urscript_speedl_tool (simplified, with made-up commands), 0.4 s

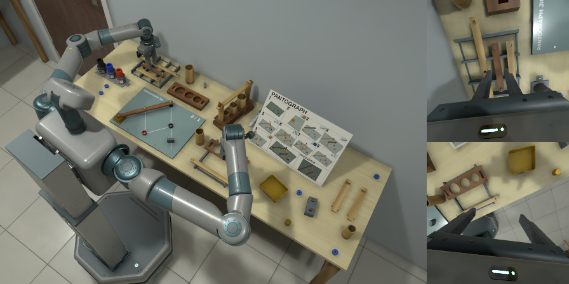R 73 1330 749, 0 100 0, 37 0 -93, 128. L -345 1466 1504, 0 100 0, -55 0 -83, 36. Base. Camera 1534, 0 83 55, 100 0 0

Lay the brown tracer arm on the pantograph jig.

right: speedl(in_tool([0.000, 0.000, 0.000, 0.00, 0.00, 0.00]), a=5)
right: rq_move(0)
left: speedl(in_tool([0.000, 0.005, 0.054, 0.00, -0.02, 0.02]), a=5)
left: rq_move(184)
set_base([0.000, 0.000, 0.000])
